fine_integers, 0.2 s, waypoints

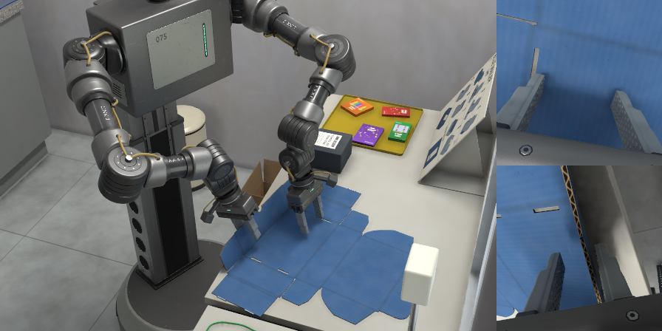R 480 -87 46, 28 23 -93, -92 -22 -33, 33. L 548 81 27, 24 5 -97, 24 -97 1, 70. Base. Camera 1507 -934 1252, -62 52 -59, 66 75 -4
48046,-8682,4605,-21993,16912,-1180,3285,54822,8109,2719,-30771,-3736,-3818,6984,0,0,0

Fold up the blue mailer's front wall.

47155,-8502,3171,-21966,16745,-1148,2638,57073,10491,6471,-32051,-5086,-4356,7657,9,0,2
